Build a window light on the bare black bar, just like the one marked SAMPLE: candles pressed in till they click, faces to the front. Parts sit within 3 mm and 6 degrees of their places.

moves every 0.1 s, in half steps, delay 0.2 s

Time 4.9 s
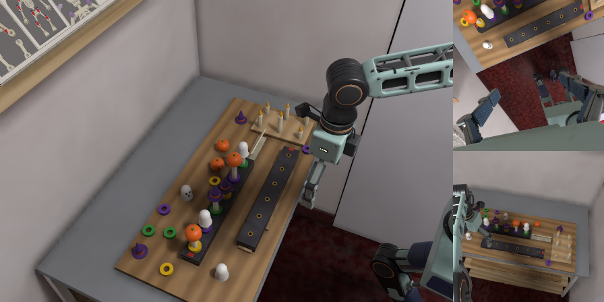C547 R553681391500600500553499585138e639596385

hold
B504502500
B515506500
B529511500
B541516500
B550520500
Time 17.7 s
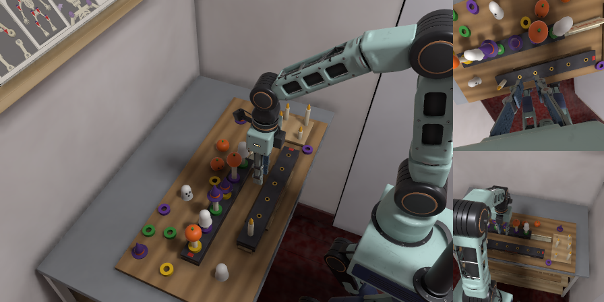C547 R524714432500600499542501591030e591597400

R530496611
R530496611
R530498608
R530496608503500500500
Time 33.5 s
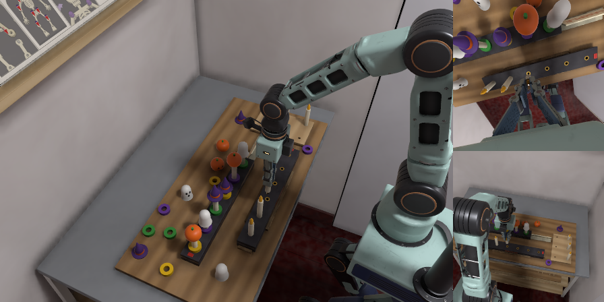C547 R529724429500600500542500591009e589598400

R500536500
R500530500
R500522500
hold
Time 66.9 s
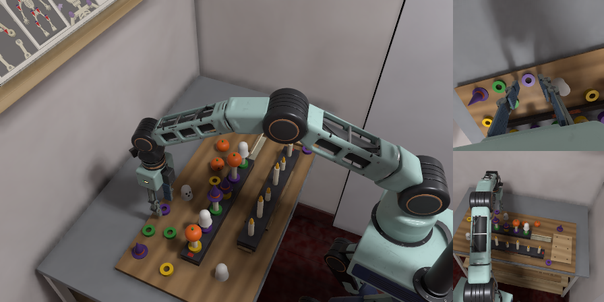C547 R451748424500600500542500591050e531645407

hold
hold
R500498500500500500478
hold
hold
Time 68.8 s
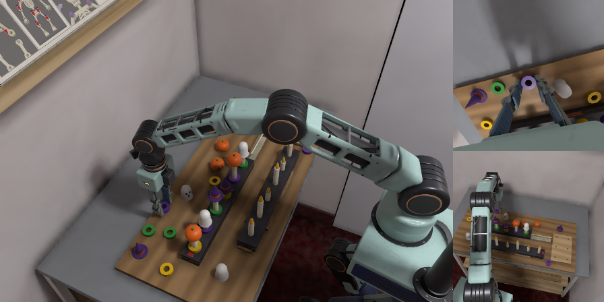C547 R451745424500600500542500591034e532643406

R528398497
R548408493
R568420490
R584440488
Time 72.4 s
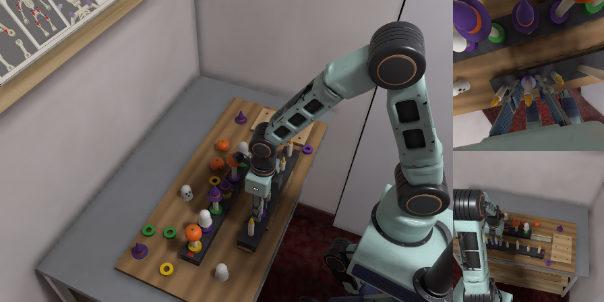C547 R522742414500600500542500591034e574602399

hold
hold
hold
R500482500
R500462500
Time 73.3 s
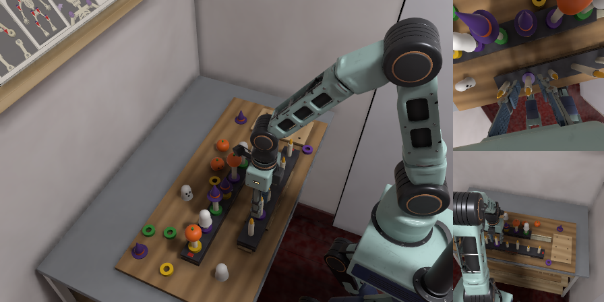C547 R522729414499600500541500591045e584599396

R436420489
R416442486
R401468483
R391486480
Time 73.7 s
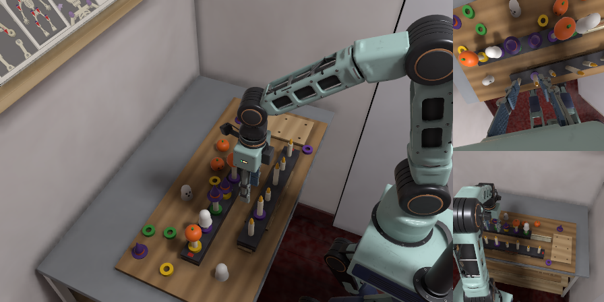C547 R509712412500600500542500591050e584598395

R391498480
R389500480
R393504482
R391510483
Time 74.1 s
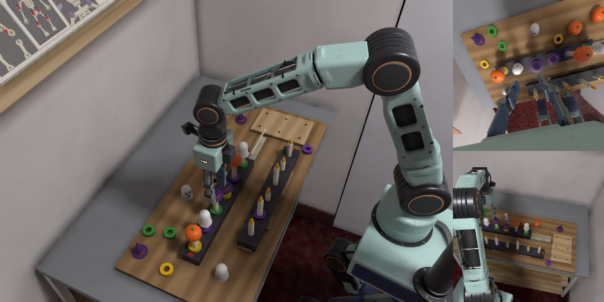C547 R486710408501600500542500591050e566606396

R397528483
R407548483
R426574486
R450592491
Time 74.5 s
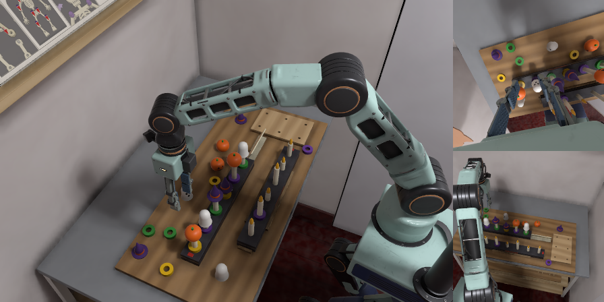C547 R466713405501600500542500591050e552616396

R474604495
R490600500
R498578501
R500550500
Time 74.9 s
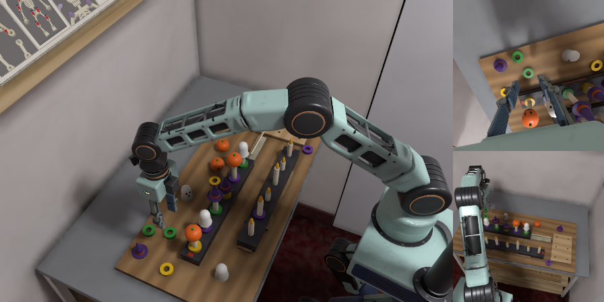C547 R457736403501600500542500591050e537632396

R500522500
hold
hold
hold
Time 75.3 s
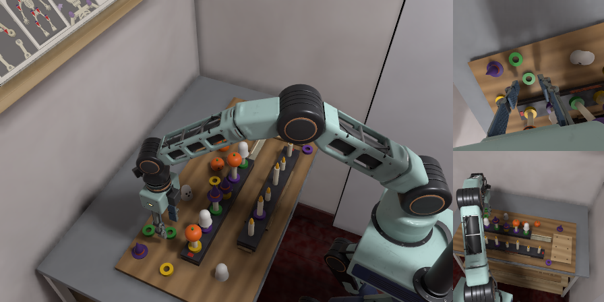C547 R457743403500600500542500591050e536634396

hold
R500516500
R501530502
R501536502
R501530502
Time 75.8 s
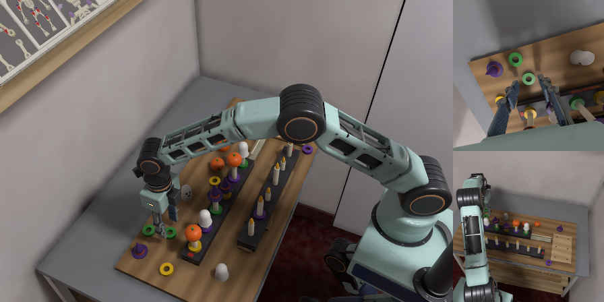C547 R457745403500600500542500591050e535635397

R500518500
hold
hold
R500500500500500500478
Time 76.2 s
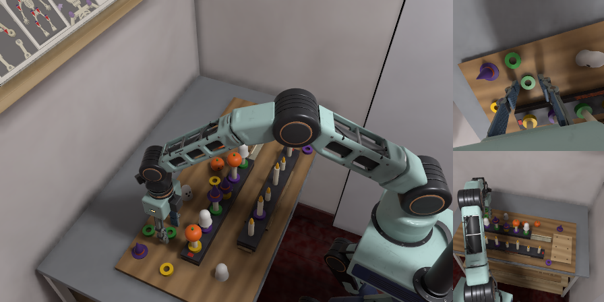C547 R457750404500600500542500591050e534637397

hold
hold
hold
hold
hold
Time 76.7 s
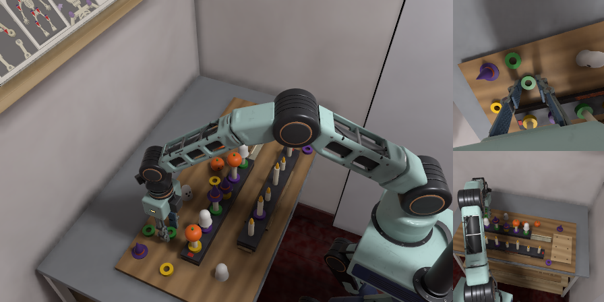C547 R457750404500600500542500591035e534637397

hold
R500500500500500500490
hold
hold
hold
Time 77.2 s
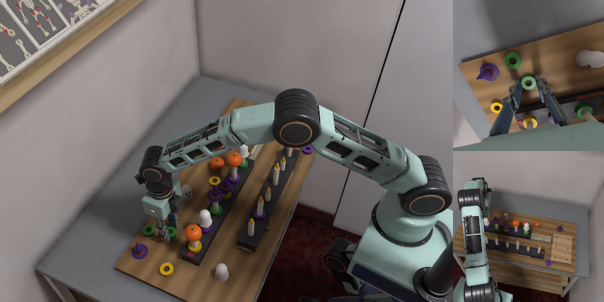C547 R457750404500600500542500591034e534637397

hold
R500484500
R502462499
R504430499
R513408500
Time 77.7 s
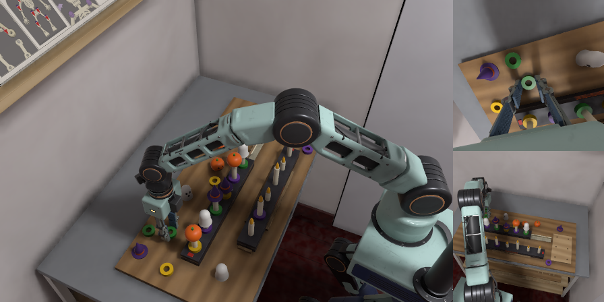C547 R457748404500600500542500591034e535635397

R532400498
R550408497
R571422494
R588438493
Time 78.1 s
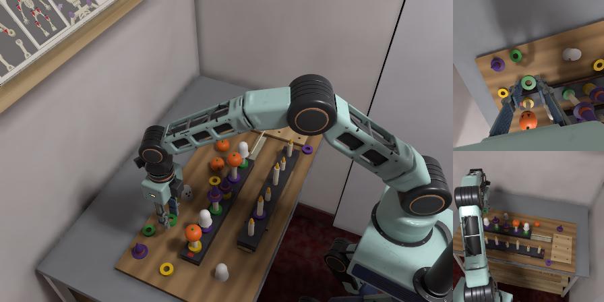C547 R462729403499600500542500591034e545622396

R601458493
R605470492
R606476494
R608478493
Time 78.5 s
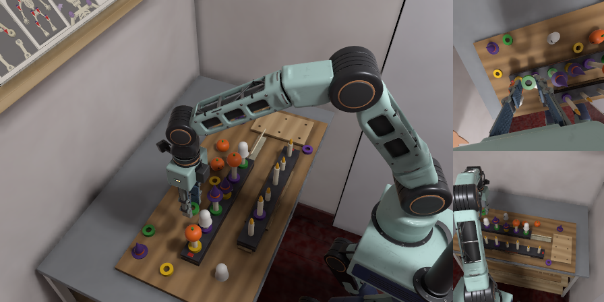C547 R481716402499600500542501591034e564607394

R611480493
R604486494
R584512494
R558540496
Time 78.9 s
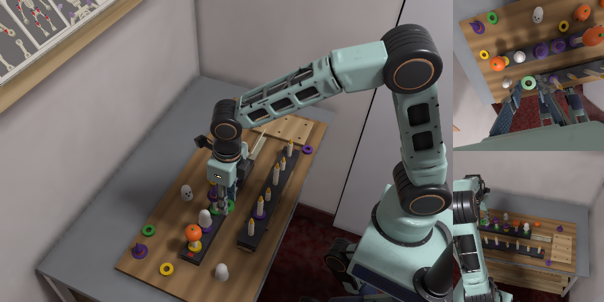C547 R505711400499600500541500591034e585598393

R529550498
R510542500
R500522500
R500508500
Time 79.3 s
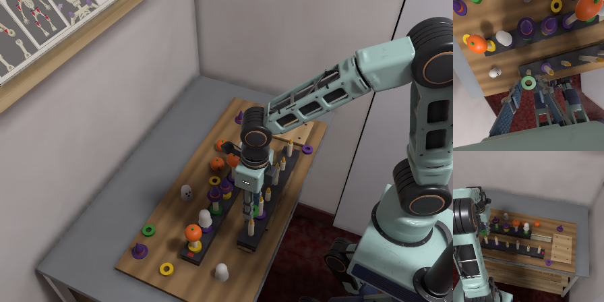C547 R515719400500600500541500591034e586598393

hold
hold
hold
R497514500
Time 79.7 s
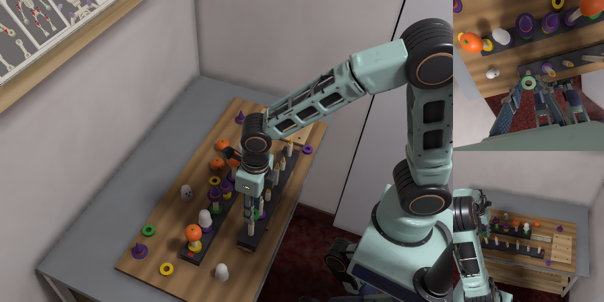C547 R515721400500600500541500591034e586598393

R497526500
R499536498
R500538500
R500544500
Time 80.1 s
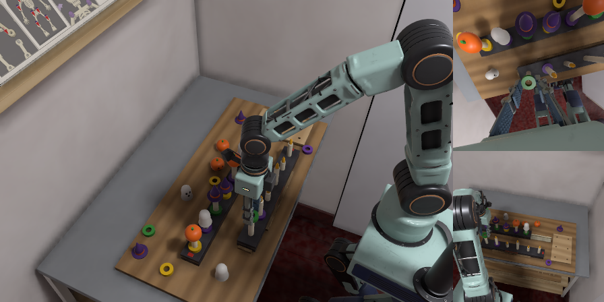C547 R515724399500600500541500591034e582599393

R500548500
R500554500
R500556500
R501544502
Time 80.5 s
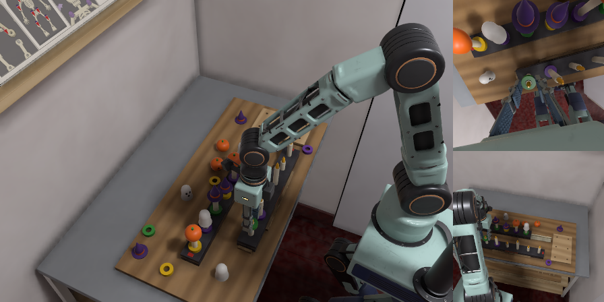C547 R515734399500600500541500591034e575602394

R501526502500502500511
R500512500
hold
hold
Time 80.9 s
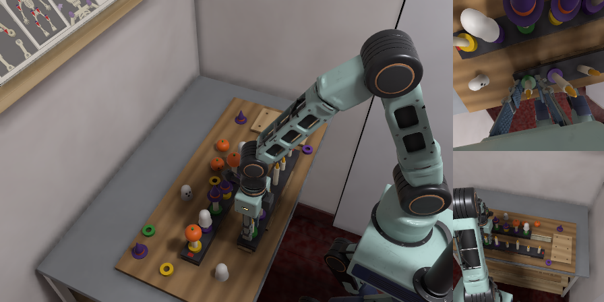C547 R515743399501600500542500591037e570604394

hold
hold
R500482500
R500462500
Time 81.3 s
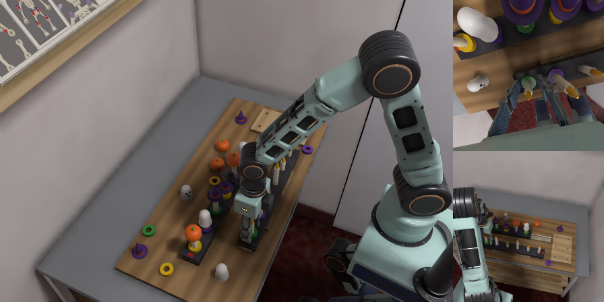C547 R515743399500600500542500591045e570604394

R496430498
R489408496
R472400486500498500500
R451410479500498500505
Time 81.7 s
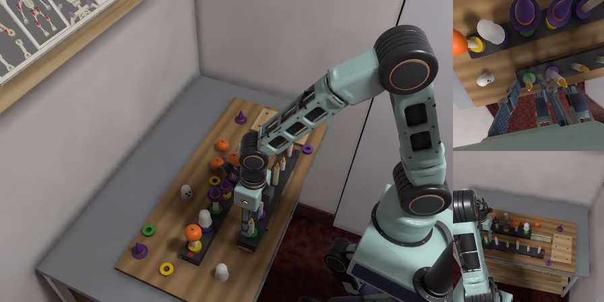C547 R514729399500600500542500591045e579600393

R427432468
R408456459
R400480455
R395494455
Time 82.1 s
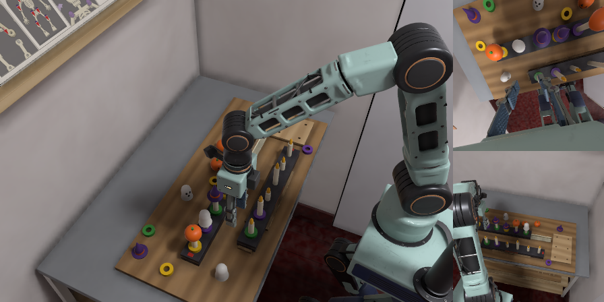C547 R500713393500600500542500591050e577601392

R393500453
R398504455
R399516457e418558475
R403534459
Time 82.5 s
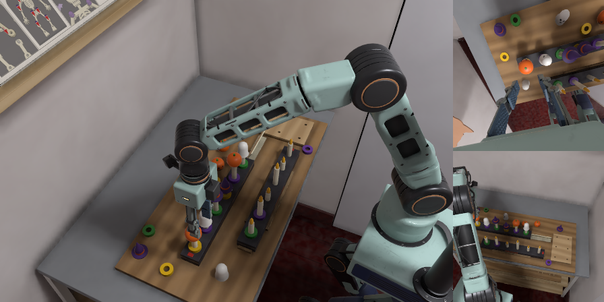C547 R477713383501600500542499591050e559611389

R419560464
R439582473
R462600484
R481602492
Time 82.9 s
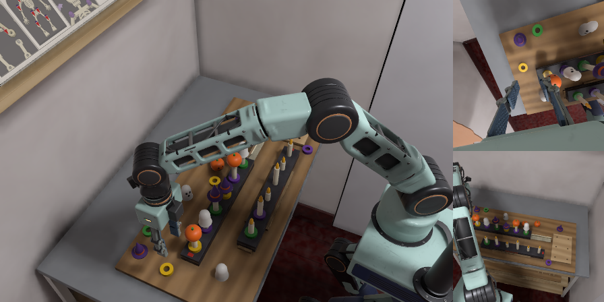C547 R461722377501600500542499591050e545622385

R495578496
R500552500
R501526502
hold
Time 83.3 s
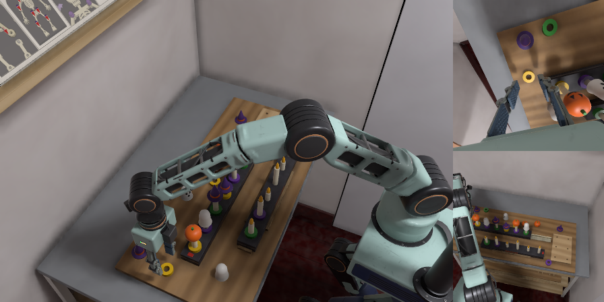C547 R457742375500600500542500591050e536633383

R500500500
hold
hold
R500514500
R500530500
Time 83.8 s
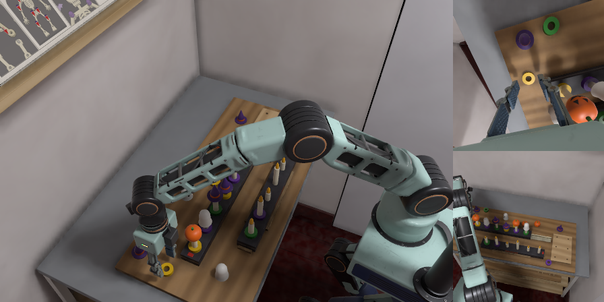C547 R458743375500600500542500591050e536633384

R500538500
R501532502
R501518502
hold
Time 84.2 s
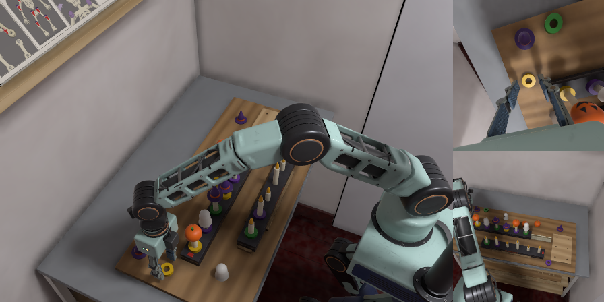C547 R458749375500600500542500591050e534636383

hold
R500500500500500500478
hold
hold
hold
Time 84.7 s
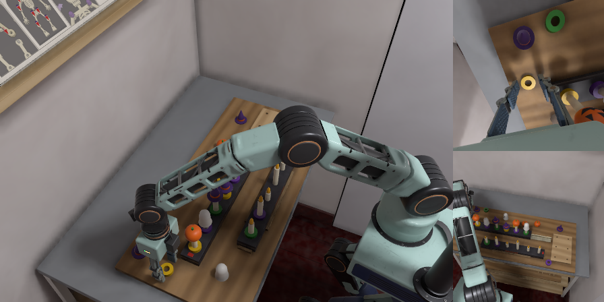C547 R458750375500600500542500591050e534637383

hold
hold
hold
R500500500500500500490
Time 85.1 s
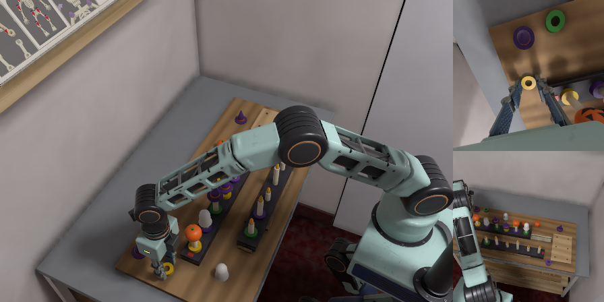C547 R458750375500600500542500591035e534637383

hold
hold
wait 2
R500484500
R500462500
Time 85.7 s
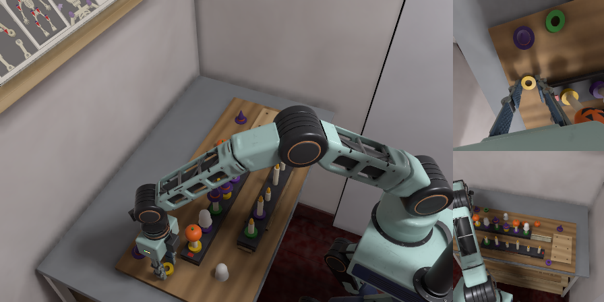C547 R458750375500600500542500591034e534637383

R500428500
R500406500
R508394504
R518396514
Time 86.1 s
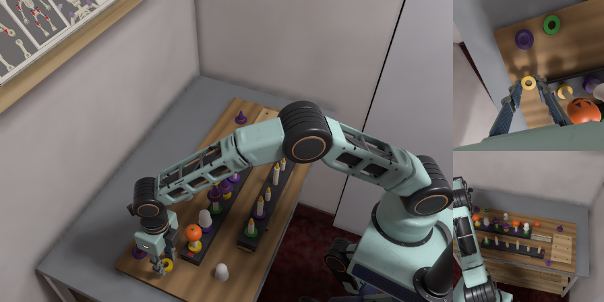C547 R458739375499600500542500591034e538630384

R538410529
R557426545
R574452557
R584474564
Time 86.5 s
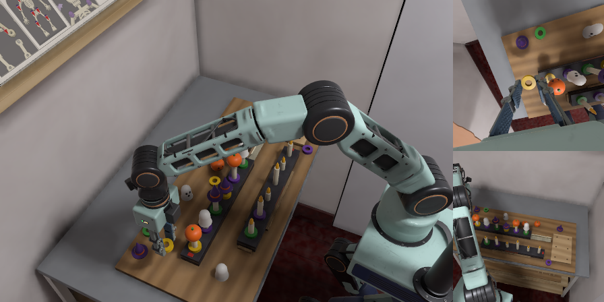C547 R463718380499600500542501591034e549618387

R588492569
R588500569
R588502569
R590502567
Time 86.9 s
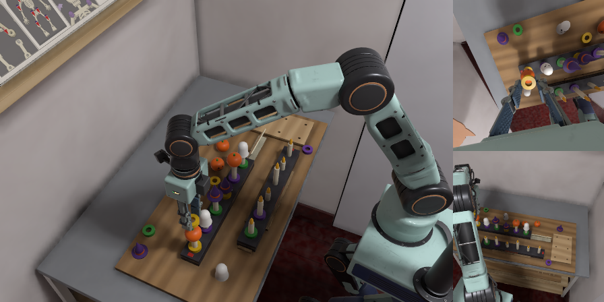C547 R479713392499600500542501591034e561609391

R590502567
R588502569
R588502569
R588502569
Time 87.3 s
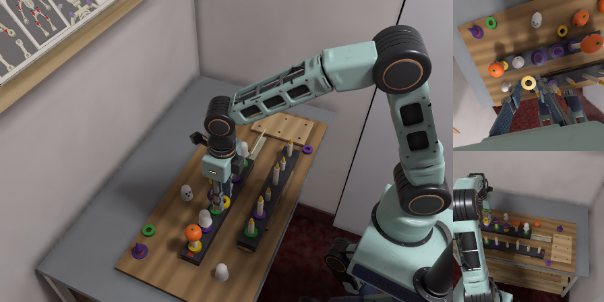C547 R501713408499600500542501591034e579600396

R590502567
R584508564
R569530553
R546554538
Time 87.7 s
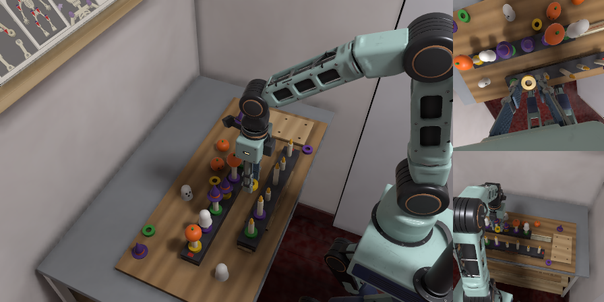C547 R520714423499600500541501591034e592596397

R523556520
R508544507
R501522502
hold
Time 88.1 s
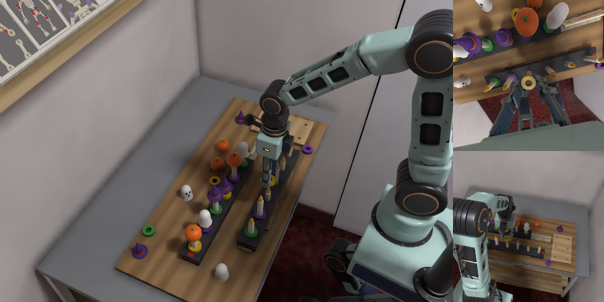C547 R529724430500600499542500591034e588597400

hold
hold
hold
R500514497
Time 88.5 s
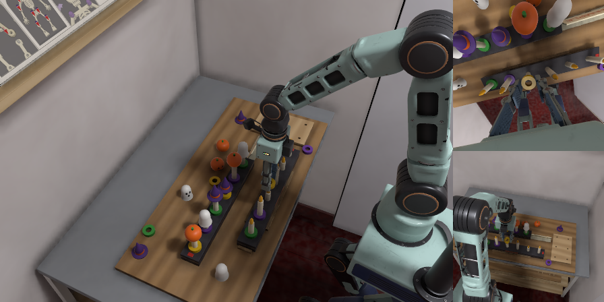C547 R529726430500600500541500591034e588598400

R500530497
R499538498
R498540501
R500546500
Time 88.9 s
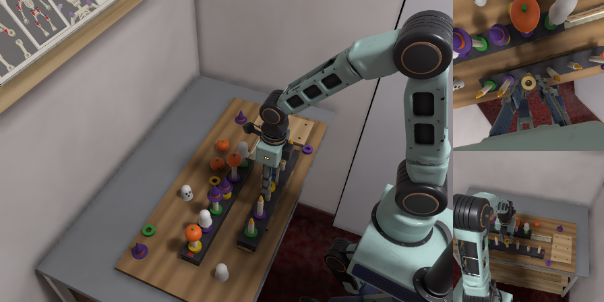C547 R529730429500600500542500591034e586598400

R500552500
R500542500
R500528500501502502510
R500512500
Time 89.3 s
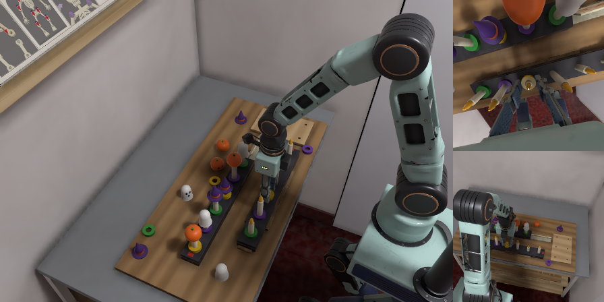C547 R529740429500600500541500591034e578601403

R500504500500500500500
hold
hold
hold
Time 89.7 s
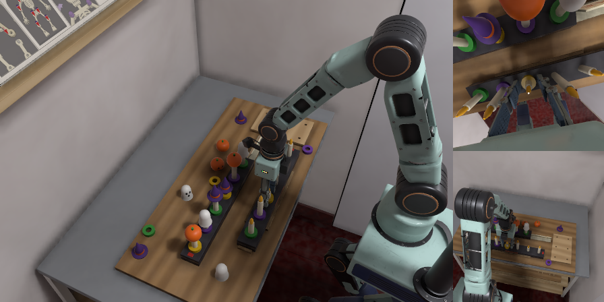C547 R529743429500600500542500591045e576602404

R500482500
R500462500
R500432500
R496408498
R481396495
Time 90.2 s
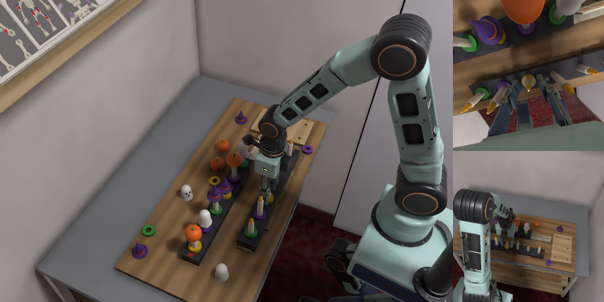C547 R529737429500600500542500591045e582600402

R463402488499500498505
R438422482
R416442476
R399466474
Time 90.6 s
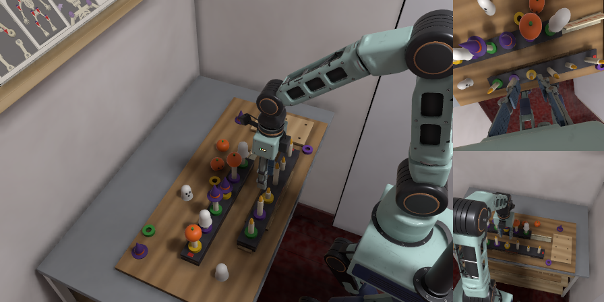C547 R523716428500600500542500591050e590597398

R394486470
R391498470
R391500470
R394500470
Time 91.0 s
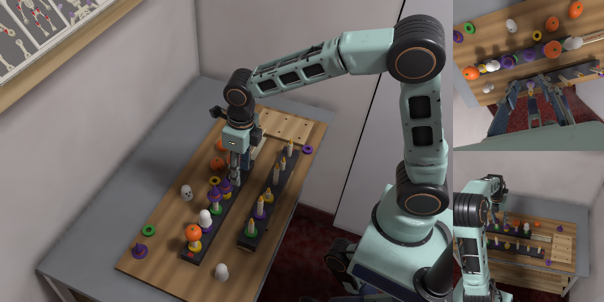C547 R502709422501600500542500591050e575602399

R394500470
R391502470
R393502469
R394502470
